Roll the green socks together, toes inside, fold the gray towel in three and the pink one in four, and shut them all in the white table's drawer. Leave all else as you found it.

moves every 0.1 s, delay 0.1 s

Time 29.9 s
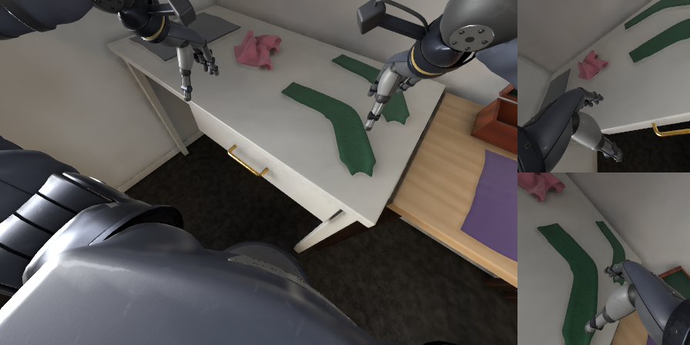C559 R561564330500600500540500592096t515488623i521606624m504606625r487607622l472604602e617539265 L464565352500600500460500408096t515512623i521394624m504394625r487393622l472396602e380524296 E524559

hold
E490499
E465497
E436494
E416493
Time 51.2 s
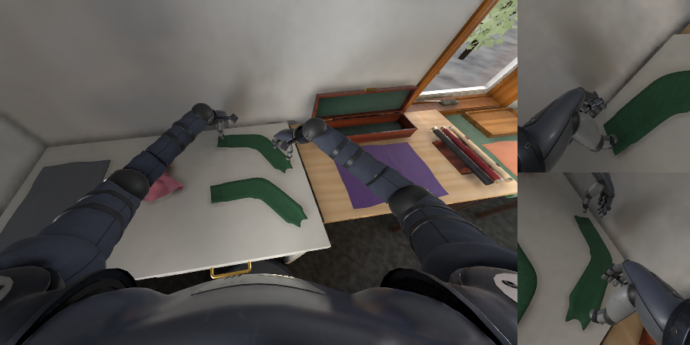C557 R524643369500600500442500582065t515508624i521587626m504588625r488587622l473587610e594601292 L458643400501600509489509401057t515489624i521417626m504416625r488418622l472416610e417598301 E500557

Rt500501500i500499500m500498500r500499500 L500500501t500492500i500507500m500505500
Rt500502500i500499500m500499500r500499500 Lt499500500i500500499m500501500r500502500
Rt500497500m500498500 Lt500493500i500503500m500503500
Rm500498500 L500499500t500502500i500499500m500501500
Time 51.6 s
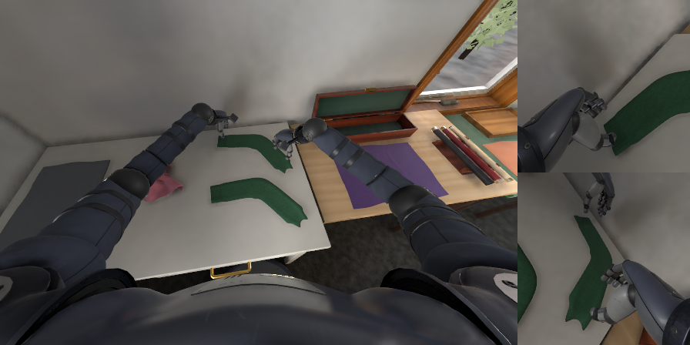C557 R524643369500600500442500582058t515512624i521584626m504585625r488584622l473586609e593601292 L458643400501600509489509401051t515486625i521420625m504419625r488419622l472417610e417597301 E500557

hold
R500501500 L500501500
R499515499 L498515500498499500500
R497532498 L496532500495499500500
R498535499 L496534500495500501500
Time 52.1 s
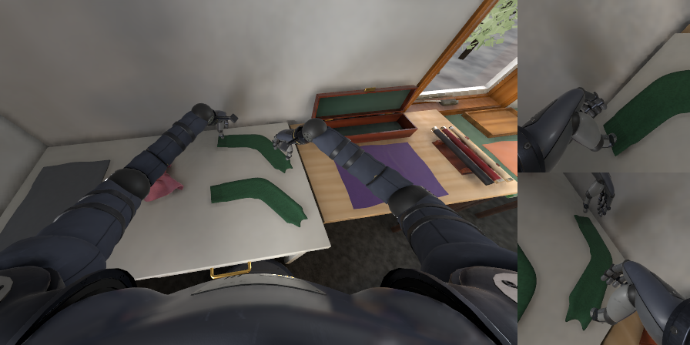C557 R523646369500600500442500582058t515510624i521584626m504583625r488584622l473586609e593602291 L458646400501600508490508401051t515486624i521420625m504420625r488419622l472417610e418598301 E500557

R500526500 L498525500
R500513500 L500514499500500500500
R499504499500500500500
R500501499
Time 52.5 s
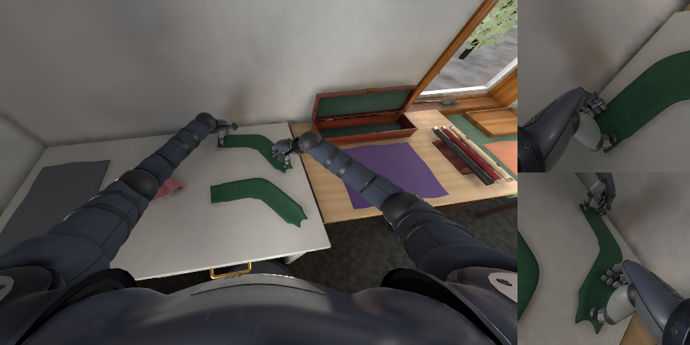C557 R523657368500600500442500582058t515510624i521584626m504583625r488584622l473586609e590606289 L457657400500600504490504401051t515486624i521420625m504420625r488419622l472417610e422599301 E500557

hold
hold
hold
R500502500m500501500 L499502500
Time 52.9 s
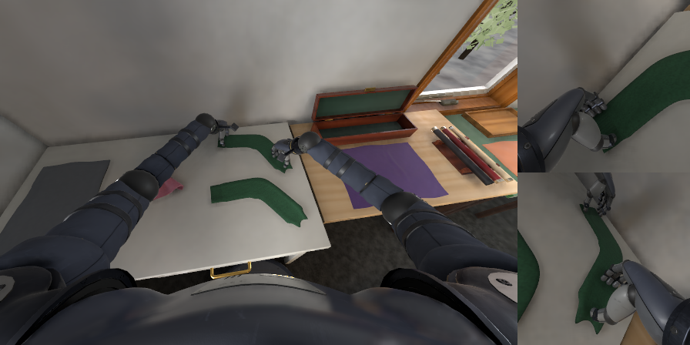C557 R523657368500600500442500582058t515510624i521584626m504583625r488584622l473586609e591606289 L457657400500600504490504401051t515487624i521420625m504420625r488419622l472417610e422599301 E500557

R500504500 L499504500
Ri500499499
hold
R500504500
hold
